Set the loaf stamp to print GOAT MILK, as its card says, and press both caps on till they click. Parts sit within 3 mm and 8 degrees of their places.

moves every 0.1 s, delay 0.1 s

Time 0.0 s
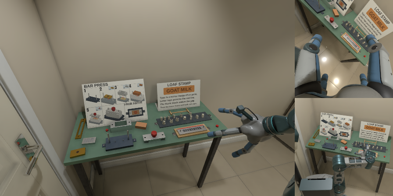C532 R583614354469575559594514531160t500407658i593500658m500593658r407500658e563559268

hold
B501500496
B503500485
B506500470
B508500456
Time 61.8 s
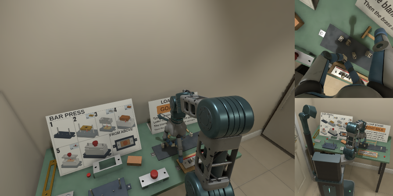C532 R533658376501600501598499519011t500484657i613500647m500515658r387500647e543559313

R525500486503456496500
R528500484502450495500
R529500484501447494500
R529500483501447493500
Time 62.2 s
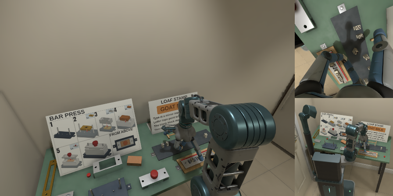C532 R544658371504600507565492576011t500484657i612500648m500515658r388500648e547559304

R529500483501448493500
R528500484500449492500
R524500486500455492500
R518500489500465494500
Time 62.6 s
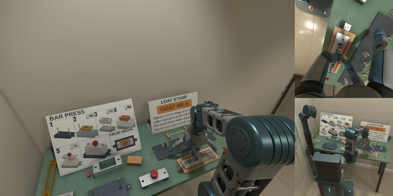C532 R556658364507599513493488599011t500484657i612500648m500515658r388500648e553559294

R513500493500477496500
R507503497499487497500
R503504498499495498500
R500504499500499499500
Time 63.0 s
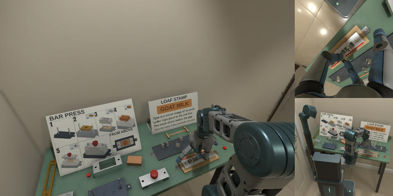C532 R561659361509599515463490592011t500484657i612500648m500515658r388500648e555559289

R500503500
hold
hold
hold
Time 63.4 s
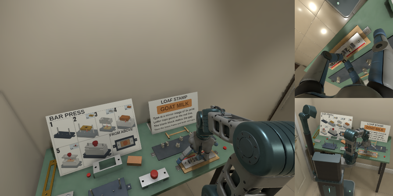C532 R561660361509598515463490592011t500484657i612500648m500515658r388500648e554559290

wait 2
R500503500499500500500
R500506501498499499500
R501508501
R501509500
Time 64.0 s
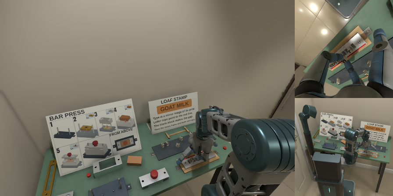C532 R561662361510599513462492592011t500484657i612500648m500515658r388500648e554559292

R501509500
R501507501
R500505500
R500503499
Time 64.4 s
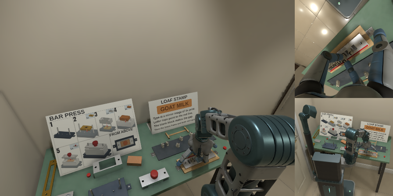C532 R562665362510599513462492592011t500484657i612500648m500515658r388500648e554559294

R499501498
R498500497
R499501498499500501500
R500502500497500502500
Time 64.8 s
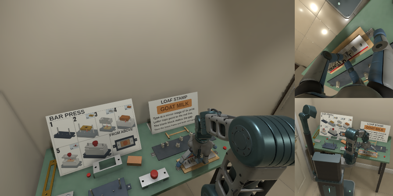C532 R561665361510599513462491592011t500484657i612500648m500515658r388500648e554559294

R502503502494500504500
R503503503491500505500
R503504504491500505500
R502504504493500504500
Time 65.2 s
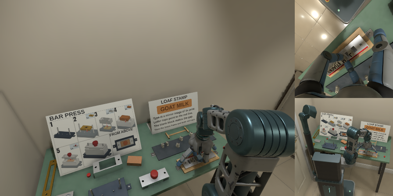C532 R562667362503600502462499593011t500484657i612500648m500515658r388500648e555560302

R501502502496500503500
Re505502503
hold
hold
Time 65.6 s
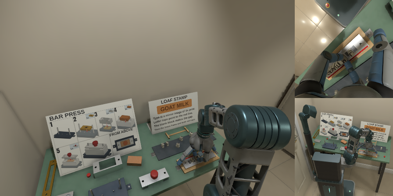C532 R562667362500600498462502593011t500484657i612500648m500515658r388500648e556560305

hold
R500501500t500502499m500496498
Rt500501500m500499500
R500499500t500499500m500501500
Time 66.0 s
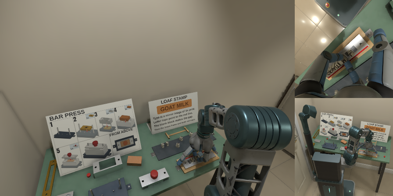C532 R562668362500600498462502593011t500484657i612500648m500515658r388500648e557560305

R500495500t500497500m500503500
R500488500t500495500m500505500
R501483501t500493500i506500496m500507500r494500496
R503487505500501500500t500496500i509500493r491500493
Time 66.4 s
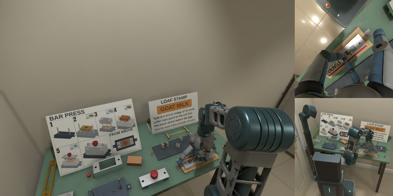C532 R562664362500600499462501593019t500480657i612500648m500519658r388500648e556560303

R507494512500503500500i510500493r490500492
R514499523500504500500i507500494r493500494
R522500534500506500500
R529500544500508500500i502500498r497500498
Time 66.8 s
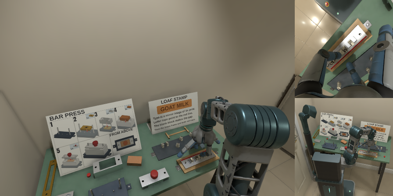C532 R567662369500600499466501594027t500477657i622500640m500523658r378500640e557561306

R533500551501509500500
R533501553502509499500i501500499
R532501551502509499500
R527501542501508499500
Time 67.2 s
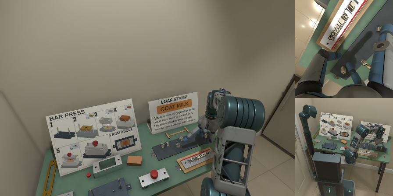C532 R580662390500600499479501598027t500477657i624500639m500523658r376500638e561567325

R521501532501506500500
R512503520
R506505510502502499500
R502504504
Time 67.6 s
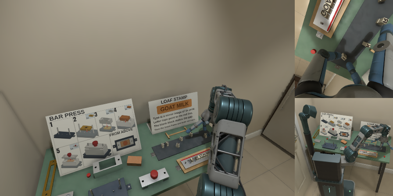C532 R588663402499600499486501599027t500477657i624500638m500523658r376500638e565575337

hold
hold
hold
hold
R500504500500499500500
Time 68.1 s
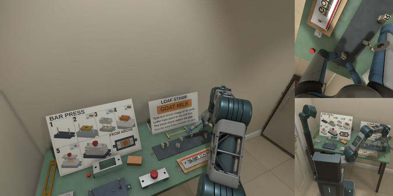C532 R588664403500600500487500599027t500477657i624500638m500523658r376500638e565576338

R500509500500498500500
R500511500
R500510500
hold
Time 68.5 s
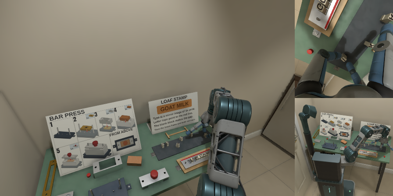C532 R588667403500600500485500599027t500477657i624500638m500523658r376500638e566577339

R500502500
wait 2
Rt500505500m500494499
R500500500
Rt500505500m500494500
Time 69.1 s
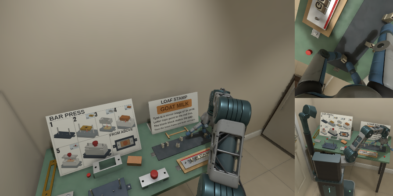C532 R589668403500600500485500599025t500478657i624500638m500522658r376500638e566577339

Rt500505500m500495500
Rt500505500m500495500
R500500500t500505500m500495500
Rt500502499m500496498
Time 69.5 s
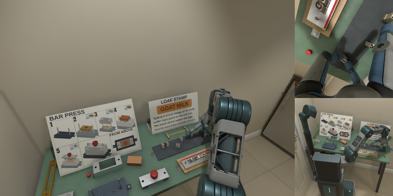C532 R589668403500600500485500599012t500485658i624500638m500516658r376500638e566577339

R500498500t500502498i497500502m500495497r503500503
R500490500i496500504r505500504
R500481500i494500505r505500504e500498495
R499477499i493500505m500496498r504500504e500496493
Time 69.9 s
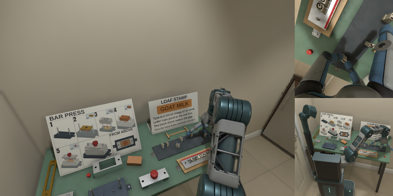C532 R589667403500600500485500599011t500484657i622500640m500515657r378500640e566577339

R498479497500499500500i495500504r507500505
R493486490500498500500i494500504
R487494482501497499500
R479498470503496498500r503500502
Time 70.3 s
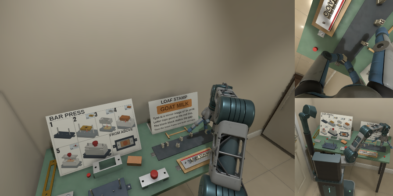C532 R587658401500600501484499599011t500484657i615500645m500515657r386500646e565574334

R471499460504494497500
R465499451504493497500
R463499448504492497500
R463500448504492497500
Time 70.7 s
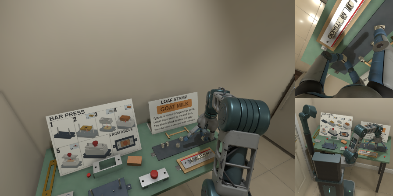C532 R576658385504600507476494597011t500484657i612500647m500515657r388500648e559564317

R465500450503493497500
R471500459502494498500
R478501469501495498500
R486502481500497499500
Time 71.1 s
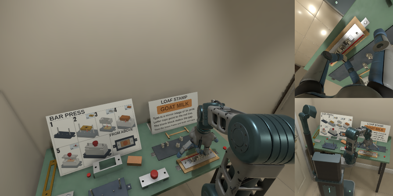C532 R561658364509599515464489593011t500484657i612500647m500515657r389500648e554559290

R493503491500499500500
R497505497
R499505499
hold
